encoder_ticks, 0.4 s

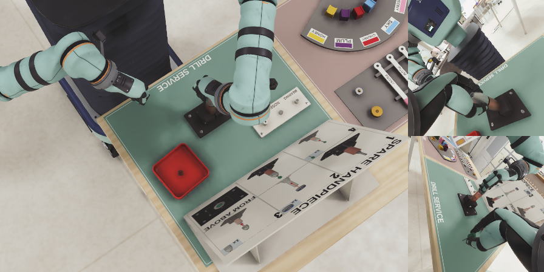R joints 24 33 -35 131 55 -99 56, 389 -87 77, 4 3 -100, 83 55 5, 2, tips 12 29 104, 13 49 105, 6 38 53. L joints 82 18 -66 45 156 -133 -73, 494 41 108, -1 -2 -100, 97 25 -1, 18, tips 15 -23 104, 21 -54 106, 5 -52 105. Torso joints 259. Base. Camera 835 -232 1234, -24 18 -95, 58 82 1
2320,2420,1649,3541,2670,921,2684,2,12,29,104,13,49,105,6,38,53,2978,2251,1299,2554,3827,540,1215,18,15,-23,104,21,-54,106,5,-52,105,259,0,0,2048

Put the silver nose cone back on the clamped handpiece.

2321,2420,1649,3540,2670,922,2683,0,13,37,102,15,41,103,6,38,53,2980,2247,1296,2550,3824,535,1217,26,13,-18,105,21,-59,106,5,-59,105,259,0,0,2048
